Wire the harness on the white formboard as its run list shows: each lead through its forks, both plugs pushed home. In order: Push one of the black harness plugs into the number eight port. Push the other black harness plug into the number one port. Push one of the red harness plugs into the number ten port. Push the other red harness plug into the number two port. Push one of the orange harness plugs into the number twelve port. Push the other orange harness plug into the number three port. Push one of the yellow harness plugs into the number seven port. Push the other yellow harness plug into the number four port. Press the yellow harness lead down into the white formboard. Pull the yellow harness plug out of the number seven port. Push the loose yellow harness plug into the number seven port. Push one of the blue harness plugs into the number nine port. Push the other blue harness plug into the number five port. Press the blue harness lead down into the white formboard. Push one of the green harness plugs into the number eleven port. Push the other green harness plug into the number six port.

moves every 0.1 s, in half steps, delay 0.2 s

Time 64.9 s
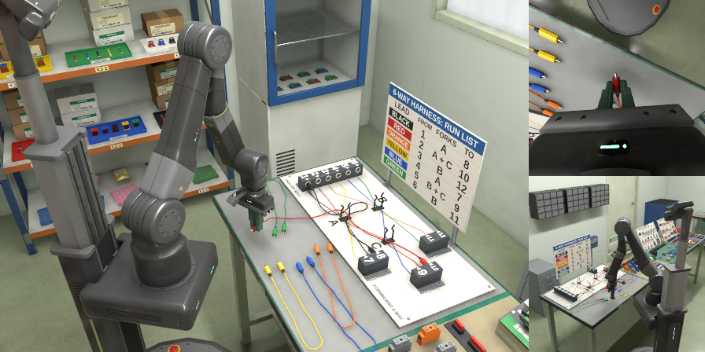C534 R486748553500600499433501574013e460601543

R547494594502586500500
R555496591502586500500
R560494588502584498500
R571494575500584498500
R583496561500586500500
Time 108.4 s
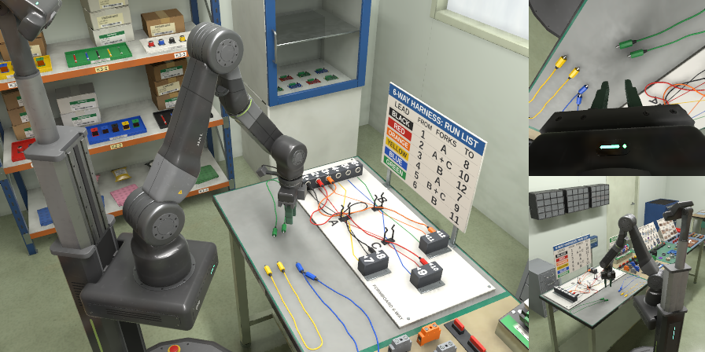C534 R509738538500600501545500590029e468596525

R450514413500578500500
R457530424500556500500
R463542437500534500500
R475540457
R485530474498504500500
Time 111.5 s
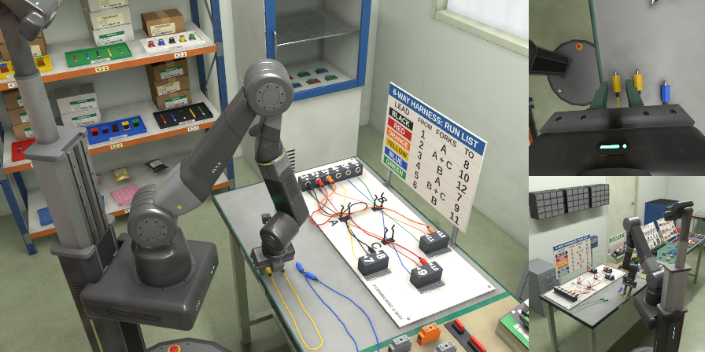C534 R494759511486592536594500535032e499612501

hold
hold
hold
hold
R498488498487500494500
R498476498473500489500
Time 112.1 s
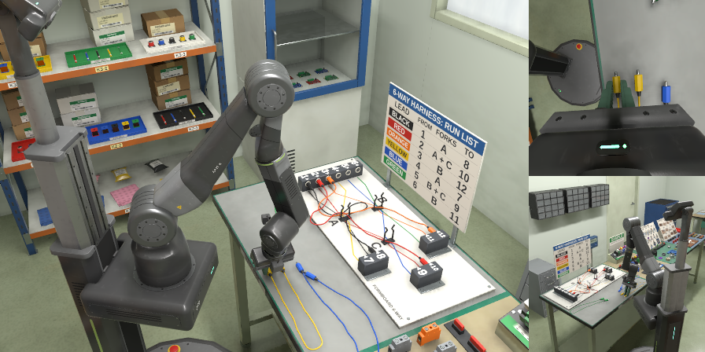C534 R494759511486592536594500535013e499612501

R498466504467496486500
R499464506467492486500
R501462508468490484500
R503458523474478485500
R504452549483452488500
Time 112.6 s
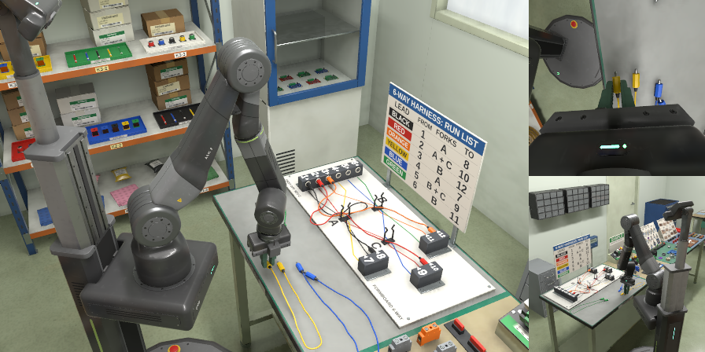C534 R494751512496599509592500539013e481601517

R504448567491432493500
R503446575496422498500
R505446577500418502500
R506448579500416502500
R512458580500416502500
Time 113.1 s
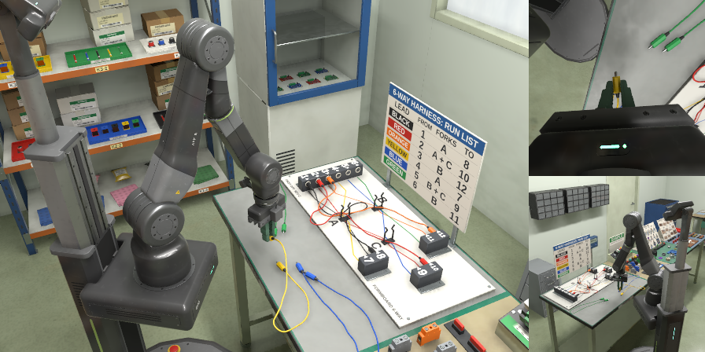C534 R495737529501600500553500585013e461593522

R523472579500416502500
R537488577500418502500
R549500577500418500500
R555508577502416500500
R555508577502416500500
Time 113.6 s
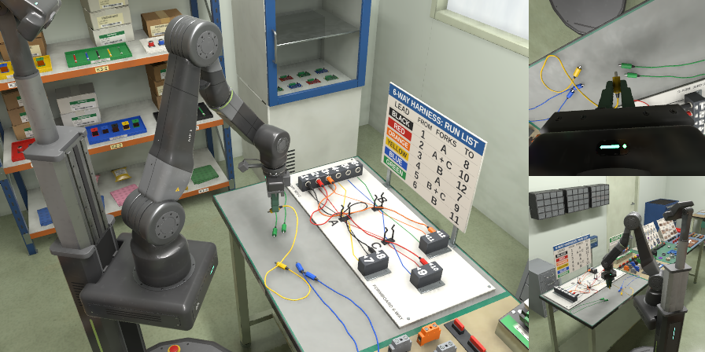C534 R503731551500600499477501597013e459594529

R555508575502416500500
R553508575500416500500
R555510575500418498500
R557508576502418498500
R563508564502416500500
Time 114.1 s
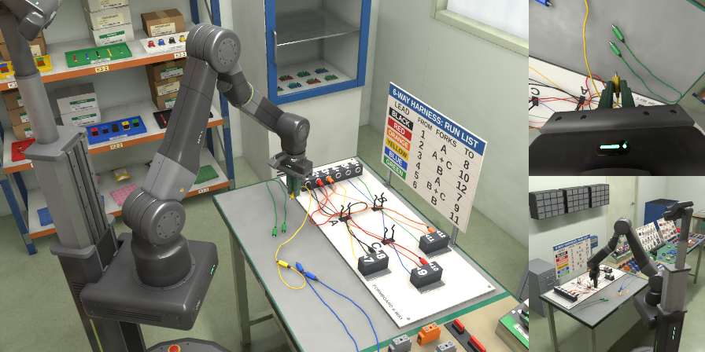C534 R518734572500600499415500553013e468604541

R571508547500416500500
R581508528500418500500
R587508511502424498500
R586508488502438498500
R577508461500460498500
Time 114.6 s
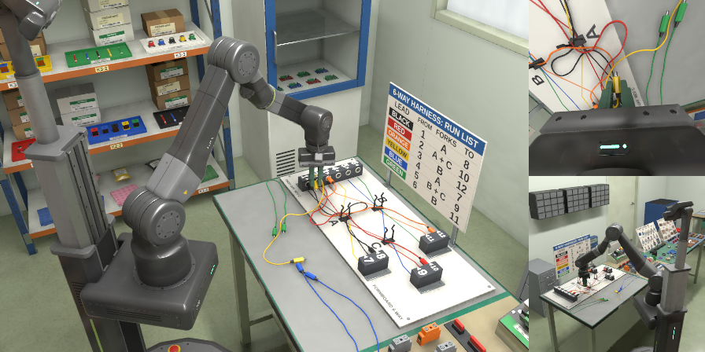C534 R539736584500600500402500480013e480615548

R564506439500480500500
R549504427
R539502424
R531502425
R526510435
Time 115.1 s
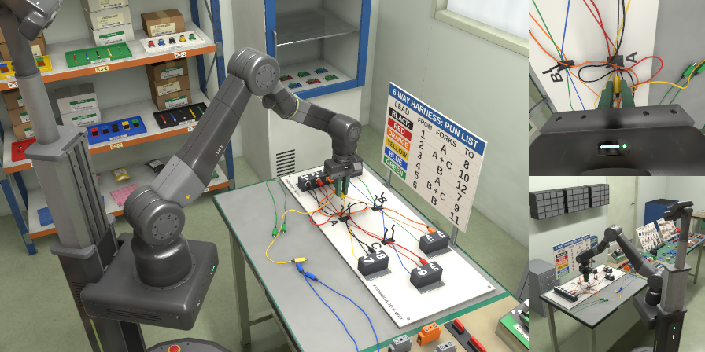C534 R555738568499600500408500461013e491619541

R518524450
R510542467
R504554482
R501554492
R500540496
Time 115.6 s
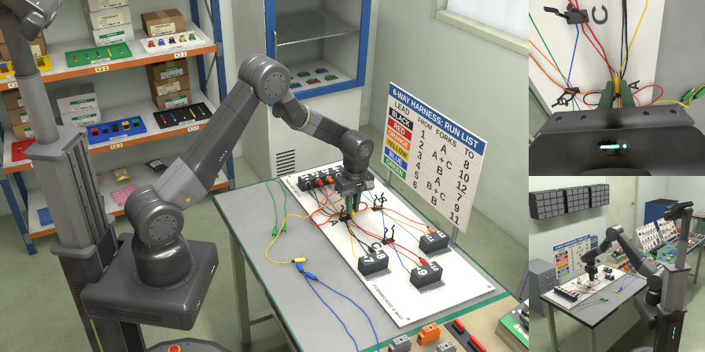C534 R560747557499600500408499462013e497623537

R498524496
hold
hold
R498498500
hold
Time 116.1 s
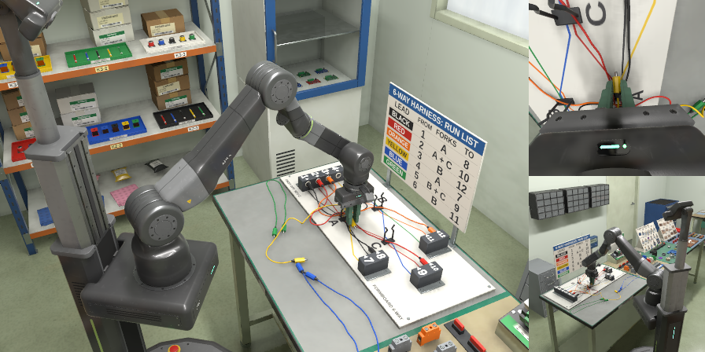C534 R561754556500600500408500462013e500627538

hold
hold
R496496500
hold
hold
R498498498
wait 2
R495496487
R493496473498500498500
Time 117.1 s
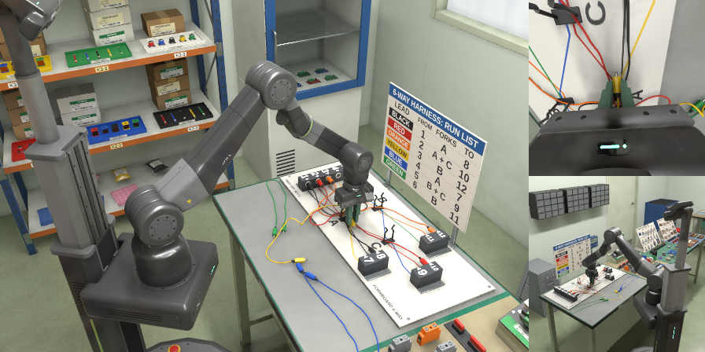C534 R560753556500600500408500462013e500627538

R490494450
R484494432496498498500
R482492419
R482494417494500499500
R488494418
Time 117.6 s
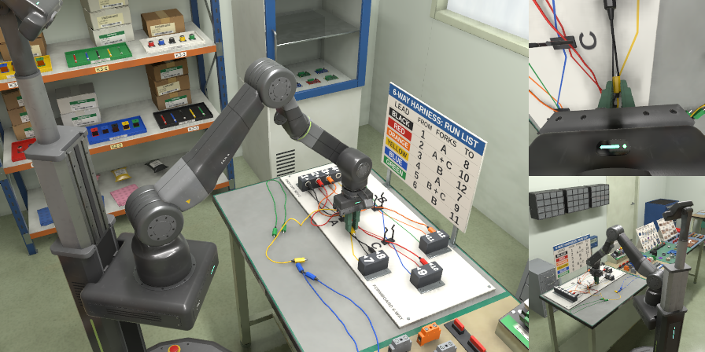C534 R558752542501600498408500461013e499622532

R493494423496500498500
R502494432
R509496441498500500500
R511498457
R507498473
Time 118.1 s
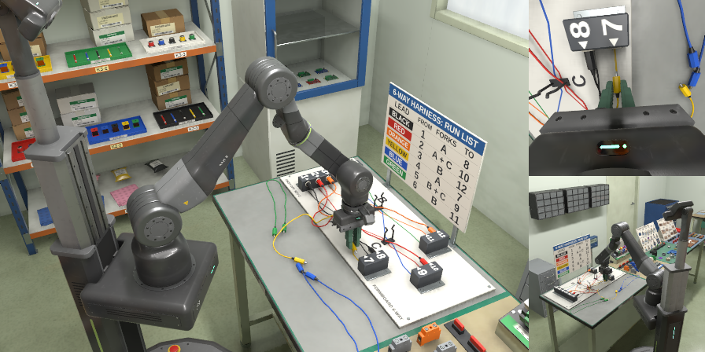C534 R557751523502600495408500461013e501619522

R502498486
hold
hold
hold
hold
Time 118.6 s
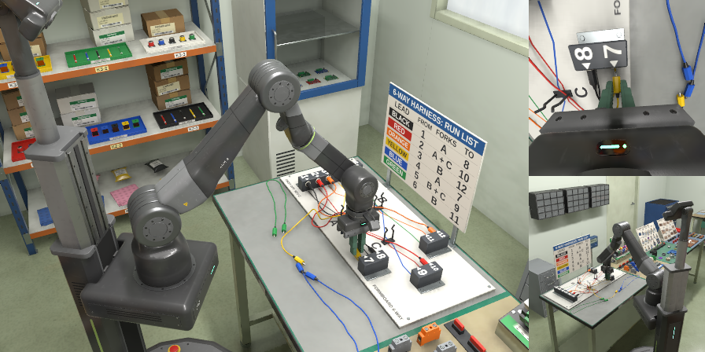C534 R559752520502600495408500461013e502619520

R501498494
R503498488
R506498485
R506498483
R504498480
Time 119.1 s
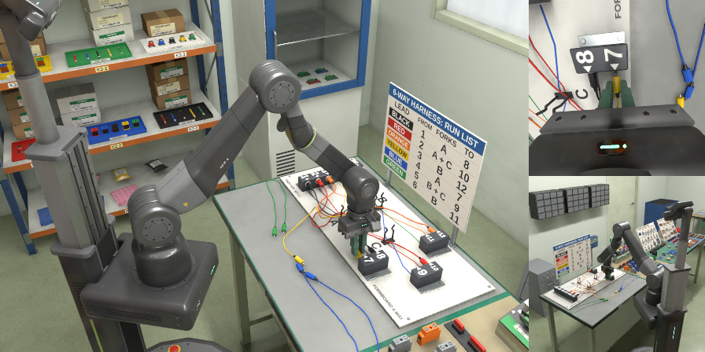C534 R560752518502600495408500461013e502619519

R504498480
R507498477
R509500475496500498500
hold
hold
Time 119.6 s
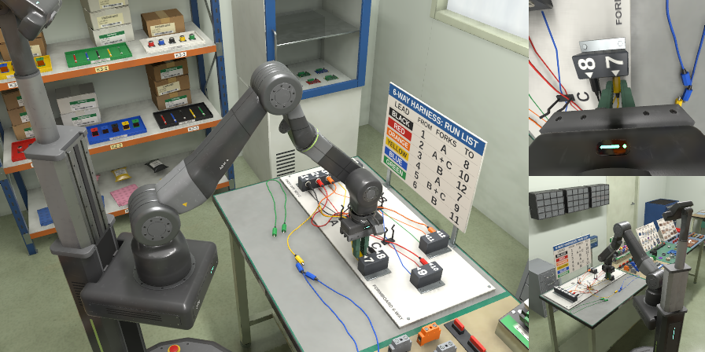C534 R560751516501600497408500461013e503619517

hold
hold
hold
hold
R501498494
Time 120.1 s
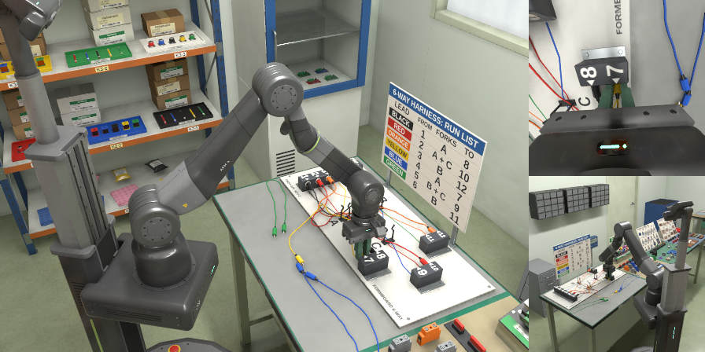C534 R561752514502600496408500461012e504620516

hold
hold
R498498500
R498498502
R498498502
R496498502
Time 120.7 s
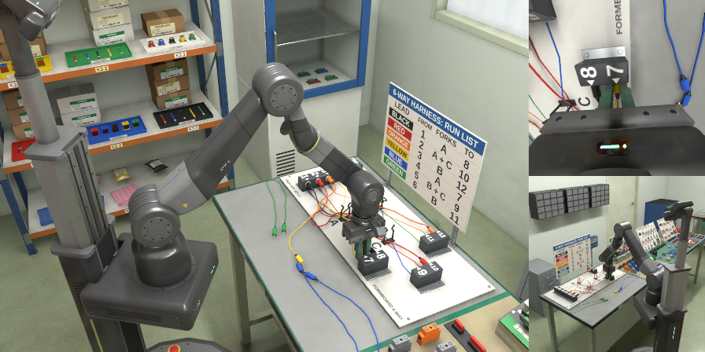C534 R561752514502600495408500461012e503620516

hold
hold
R498498500500500500513
hold
hold
hold
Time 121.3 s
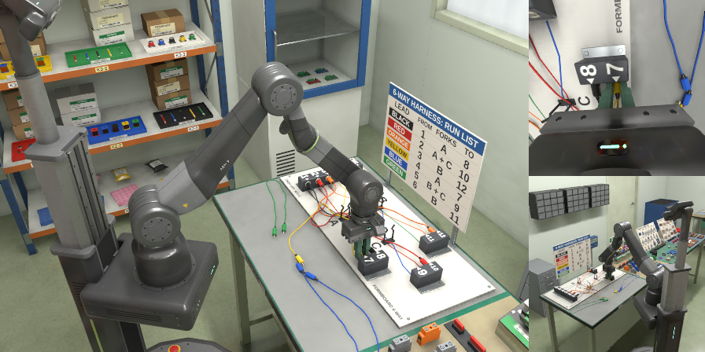C534 R561751514502600495408500461012e503619517

hold
hold
hold
hold
R496496503504506500500
R493492509506514501500
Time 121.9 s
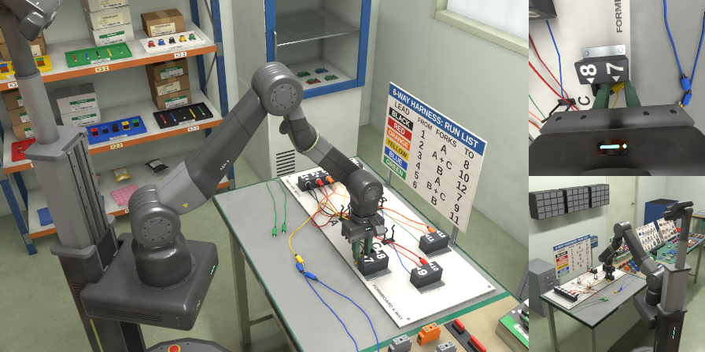C534 R561752514502600495408500461025e503619517

R492490513508526501500
R492490515508536503500
R495490511504548502500
R497492506502556500500
R498492502500560500500
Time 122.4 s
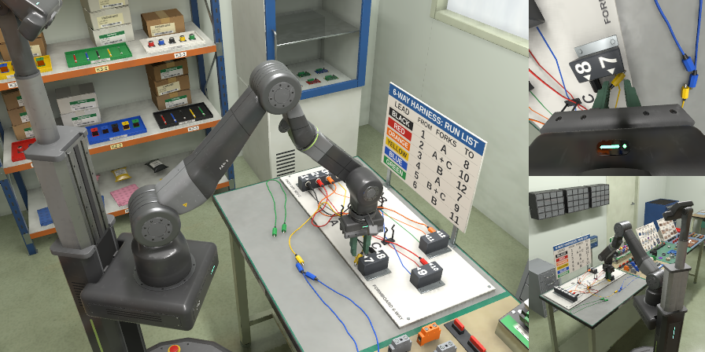C534 R560750518500600500401500488025e502618517

R498492502500560500500
R498492502500560500500
R498492502500558498500
R498494502500548498500
R498494500500534500500
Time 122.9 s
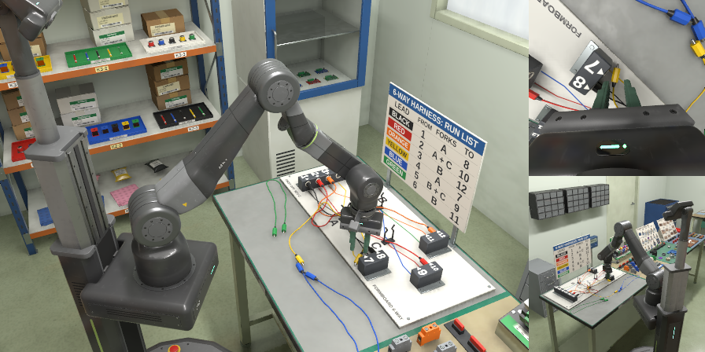C534 R560748519500600500409500542025e501617517

R498496500500518500500
hold
hold
hold
R500504496500502500497
R501510494500502500495
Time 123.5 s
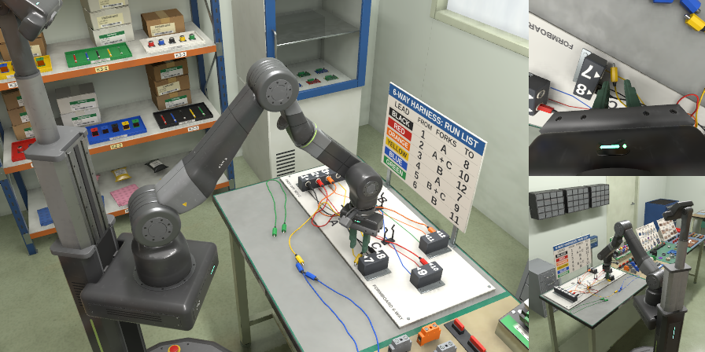C534 R560747519500600499417501556025e501617517

R501518494500502500500
R500522496502504500500
R498524496
R498522498
R498518498
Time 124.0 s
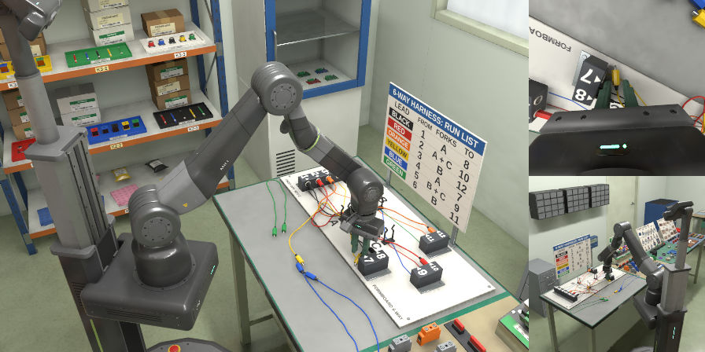C534 R560753518500600500419500559020e504620517

R498512500
R498506498
hold
hold
R498498500500500500492
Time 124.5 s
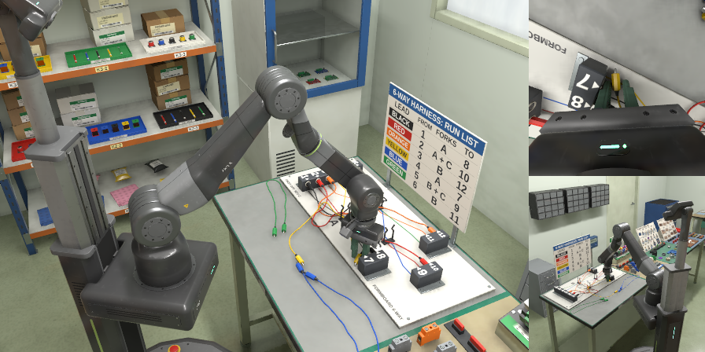C534 R560756518500600500419500559020e505622518

hold
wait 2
R498498498500500500497
R498502498
R498506498
R496508500
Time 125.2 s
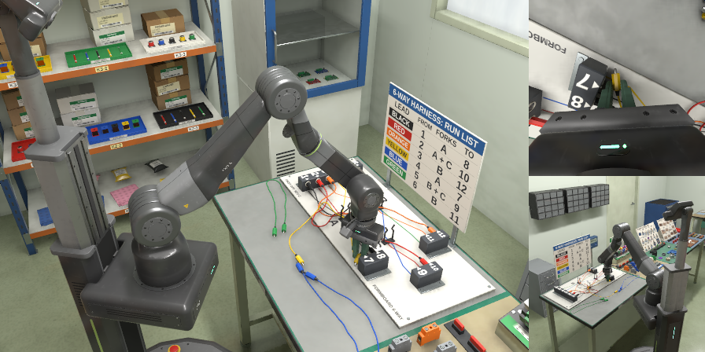C534 R560756518500600500419500559013e506622518

R496512498
R496510498
R496508498500500500493
R496506498500500500493
R496504498500500500493
